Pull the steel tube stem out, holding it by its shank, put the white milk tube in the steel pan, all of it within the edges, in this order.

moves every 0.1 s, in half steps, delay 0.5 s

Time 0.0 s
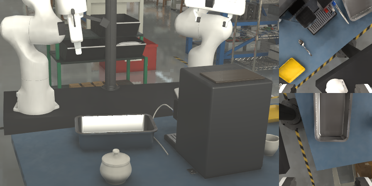C518 R454585610512599503517501401080e407509720 L561567643489599494406491533080e584509764

hold
R504502500499496498500
R513506499500490496500
R523512499501482491500
R537518500498474486500
R548524500496464480500
R558530500494456476494
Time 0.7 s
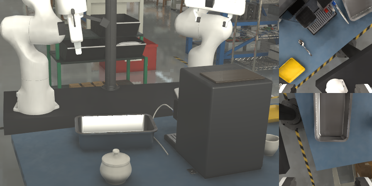C518 R454585610513599502518500402080e407509719 L561567643489599494406491533080e584509764

R564532497493454473500
R566532498490454472488
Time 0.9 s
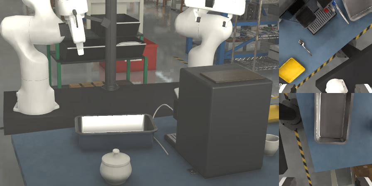C518 R455585610514599503522500403080e407509719 L561567643489599494406491533080e584509764

R566534498488454470500
R569534499485456469488
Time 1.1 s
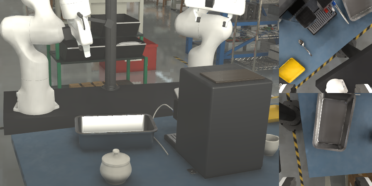C518 R462588610522597505538496407080e406508715 L561567643489599494406491533080e584509765

R569534499483456468500
R569536499481456469486
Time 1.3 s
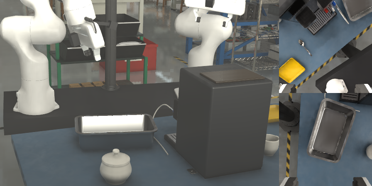C518 R467591610528596506549491414074e405507712 L561567643489599494406491533080e584509765

R571538499478458468500
R571538499478460468487
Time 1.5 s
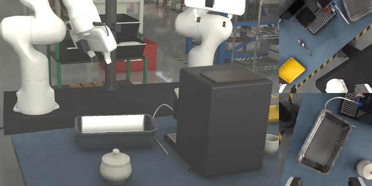C518 R476596610539592509566479427062e405507704 L561567643489599494406491533080e584509765

R571540499476462469500
R572542501474464468493
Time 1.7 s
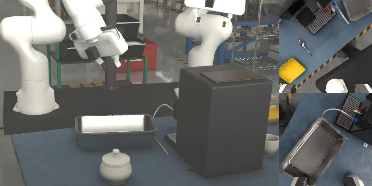C518 R484599609548587511574467441050e406507699 L561567643489599494406491533080e584509765

R572546502471466467500
R572550502471468467500
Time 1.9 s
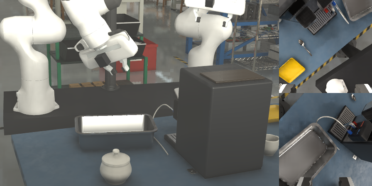C518 R491603609556582512578454458036e408508692 L561567643489599494406491533080e584509765

R568550502472472470500
R557546502476478473500
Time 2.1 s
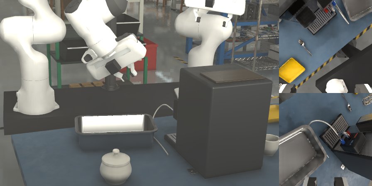C518 R497607609561578514578445470023e409509689 L561567643489599494406491533080e584509765

R542536502481484480500
R529528501488492488500
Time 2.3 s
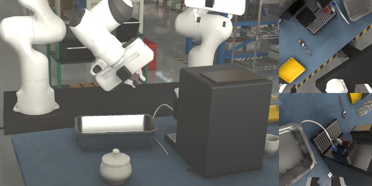C518 R507613609570570515571430492016e413512678 L561567643489599494406491533080e584509765

R516514502493496494500
hold
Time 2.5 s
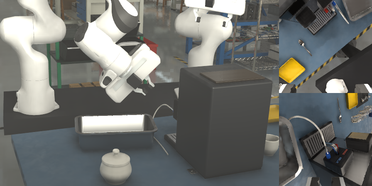C518 R513617609574565517565424504016e415514674 L561567643489599494406491533080e584509765

R500500500
hold
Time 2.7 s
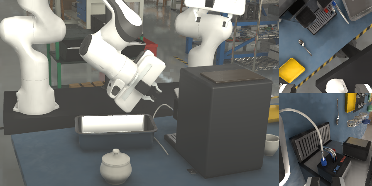C518 R520623610579559518556419518016e418520665 L561567643489599494406491533080e584509765

hold
R505506502501500497500
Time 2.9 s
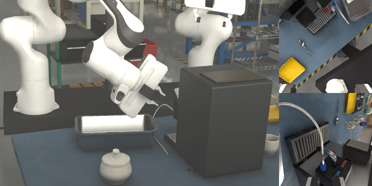C518 R521625610580557518554418521016e419521664 L561567643489599494406491533080e584509765

R514514503
R521522504503500497500
R527526508502500495500
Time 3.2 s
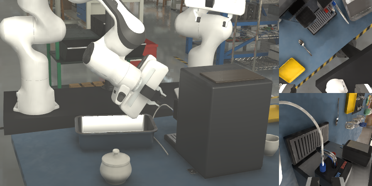C518 R522625610580557517553418522016e419521663 L561567643489599494406491533080e584509764

R529526507
R526522506
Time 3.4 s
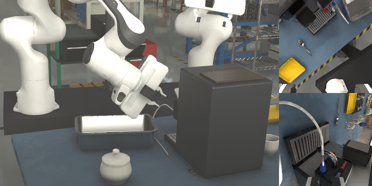C518 R522625610581556518553418522016e419522663 L561567643489599494406491533080e584509764

R519514503500502500500
R514512503
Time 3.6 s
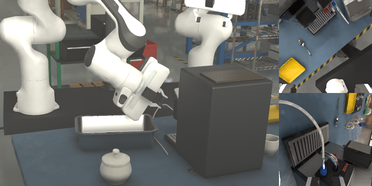C518 R524627610581555518552417521016e420523660 L561567643489599494406491533080e584509764

R512506502
hold
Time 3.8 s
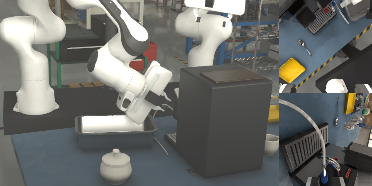C518 R528631611582554519551416521016e422526658 L561567643489599494406491533080e584509764

hold
R500500500500500500484
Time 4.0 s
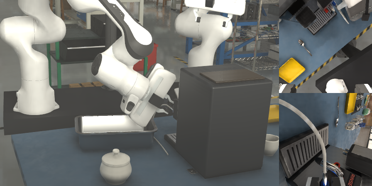C518 R530632612582554518551416520016e423527657 L561567643489599494406491533080e584509764

R500500500
hold
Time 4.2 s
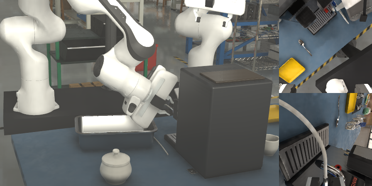C518 R531633612582554518551416520016e424528656 L561567643489599494406491533080e584509764

hold
hold
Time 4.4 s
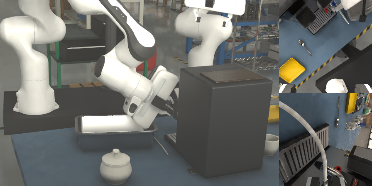C518 R531633612582554518551416520016e425528656 L561567643489599494406491533080e584509765

hold
hold
hold
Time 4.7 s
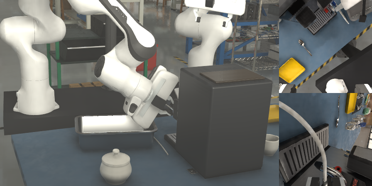C518 R531633612582554518551416520005e425529656 L561567643489599494406491533080e584509764

R497500508
R492500516
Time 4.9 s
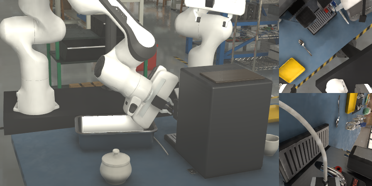C518 R531633612582554518551416520005e425529656 L561567643489599494406491533080e584509764

R488500524
R488498529
R492484534
R500466537500500500500
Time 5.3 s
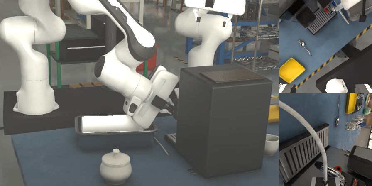C518 R531633612582554518551416520005e425529656 L561567643489599494406491533080e584509764

R505440528500502500500
R506422515501504502500
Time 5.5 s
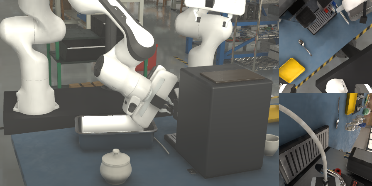C518 R530633615582554518551416520005e424527657 L561567643489599494406491533080e584509764

R499416503499514503500
R489426494497526503500
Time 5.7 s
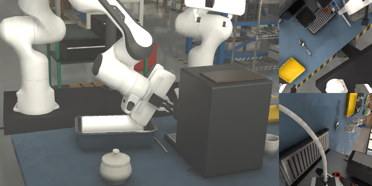C518 R529632619582554518550416520005e423525660 L561567643489599494406491533080e584509764

R479448487499534503500
R473468483500536504500
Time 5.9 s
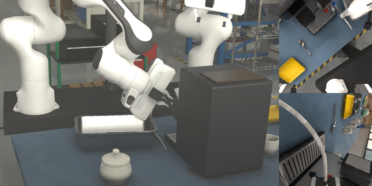C518 R529626622583554517551416519005e422521665 L561567643489599494406491533080e584509764

R470482480500536504500
R468488481500536504500
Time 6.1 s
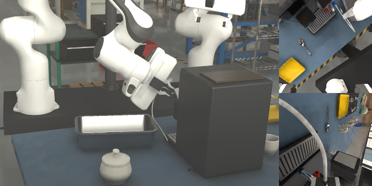C518 R529617622583555513553417517005e420517672 L561567643489599494406491533080e584509764

R467492479500538504500
R465494478500538504500
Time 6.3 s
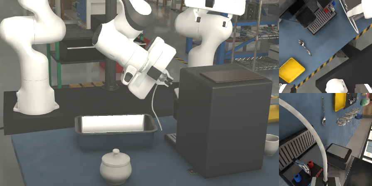C518 R528611621583555504555417512005e419515675 L561567643489599494406491533080e584509764

R466496480500536504500
R468498481500534506500
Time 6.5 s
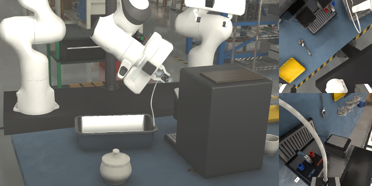C518 R524608619582557490557418502005e417512682 L561567643489599494406491533080e584509764

R479502487502524506500
R491502493503512501500
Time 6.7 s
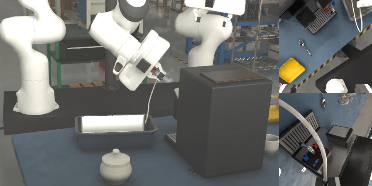C518 R520607617579558478558419494005e417512684 L561567643489599494406491533080e584509764

R494504496503508501500
R493500494501508502500
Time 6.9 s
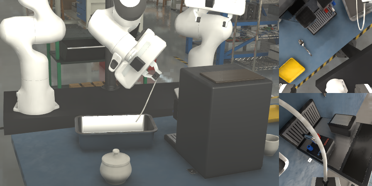C518 R516606615574559467558420486005e417512685 L561567643489599494406491533080e584509764

R494500496500508500500
R493500494500508500500
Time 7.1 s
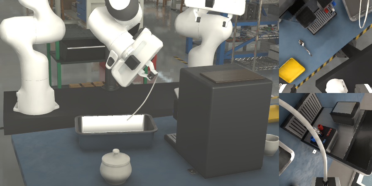C518 R513606613569560461558421481005e417512684 L561567643489599494406491533080e584509764

R494504496501506502500
R494504496501506502500e516500517
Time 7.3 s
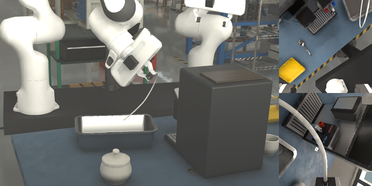C518 R513606613568561459557421478005e417512684 L561567643489599494406491533080e584509764

R492500497501508502500e518500527
R490496496499510503500e519500529
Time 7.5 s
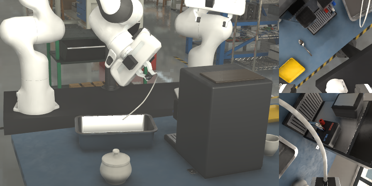C518 R512606612566561457557422476005e417512684 L561567643489599494406491533080e584509764

R488498492499512503500e518500527
R491498493501512502500e519502525
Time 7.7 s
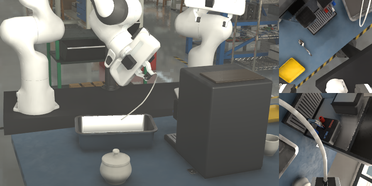C518 R511606612564562455557422474005e418512684 L561567643489599494406491533080e584509764

R493498494501510502500e519502525
R492498492499510503500e519504525
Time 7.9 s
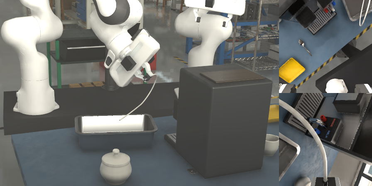C518 R511607612564562455556422472005e419512685 L561567643489599494406491533080e584509765

R492500492499510503500e519504525
R491498493500510500500e518504523
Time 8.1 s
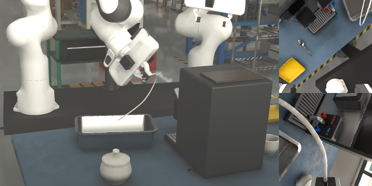C518 R509606611561563452556423470005e421512688 L561567643489599494406491533080e584509764

R486500493501514502500e522506528
R478502488502526504500e540514540
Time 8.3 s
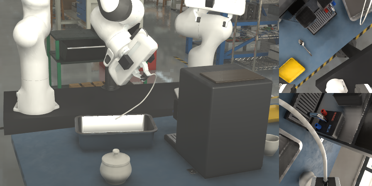C518 R508606611559563450555423467005e422512691 L561567643489599494406491533080e584509764

R472500486502534506500e550522547
R470500484502536506500e552526541
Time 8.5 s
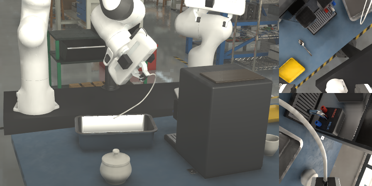C518 R507606610556564448554423465005e424512693 L561567643489599494406491533080e584509764

R469504483505536507500
R467506483505536507500
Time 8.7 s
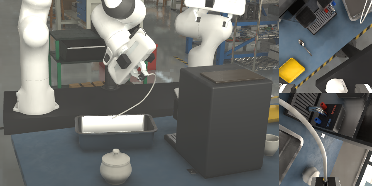C518 R506606609554564446553424463005e426513696 L561567643489599494406491533080e584509764

R467506483507536506500
R467506483507536506500e528518484
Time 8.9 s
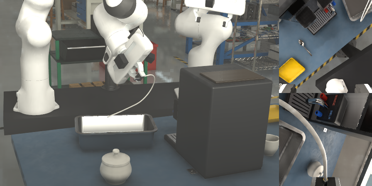C518 R503606608547566441549425456005e430514700 L561567643489599494406491533080e584509764

R467508483509536505500
R470508484509534505500
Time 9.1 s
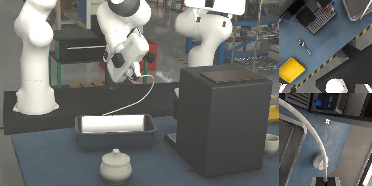C518 R500606606537567436544427448005e435516704 L561567643489599494406491533080e584509764

R472512486509530505500e518514464
R476512488510526502500e511510463
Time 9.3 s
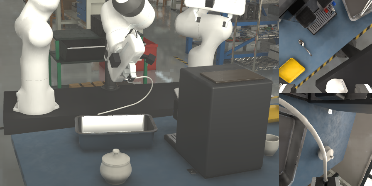C518 R495607604524570433536430439005e441520706 L561567643489599494406491533080e584509764

R479508491509520501500e512512476
R485510495507512501500e511510489
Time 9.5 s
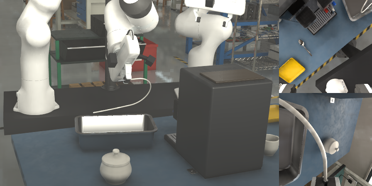C518 R491607603514573433528432432005e443522703 L561567643489599494406491533080e584509765

R490508498504506500500e507506495
R495504498e502502499
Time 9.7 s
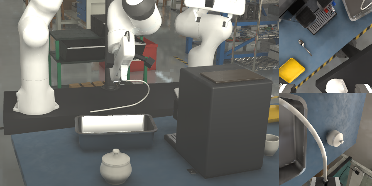C518 R488609601504575434521435427005e446524699 L562567643489599494406491533080e584509765

hold
hold
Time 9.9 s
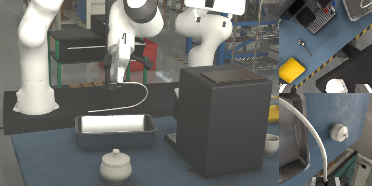C518 R486609600499578437515438423005e447525696 L561567643489599494406491533080e584509765

hold
hold
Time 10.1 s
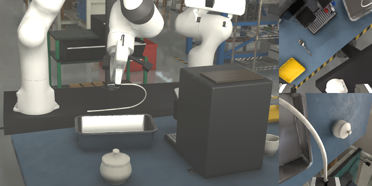C518 R485610600497579438513439422005e448525696 L561567643489599494406491533080e584509765

hold
R502498499496498500500
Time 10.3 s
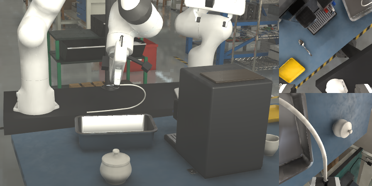C518 R485611600497579439513439422005e448526696 L561567643489599494406491533080e584509764

R504494500491496499500e500498515
R503494501484494498500e501498534
R500494500477488497500e505502559
R501494502472482494500e511512584
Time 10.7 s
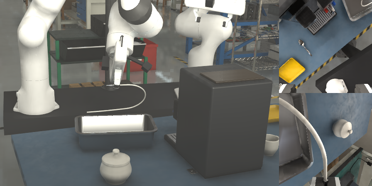C518 R485611600497579439513439422005e448526696 L561567643489599494406491533080e584509764

R502494504471480493500
R503494503473476492500
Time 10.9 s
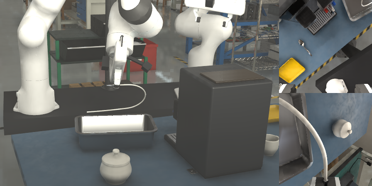C518 R485610600498577437513438423005e448525697 L561567643489599494406491533080e584509764

R504492505475472491500e533576631
R502490504476470490500
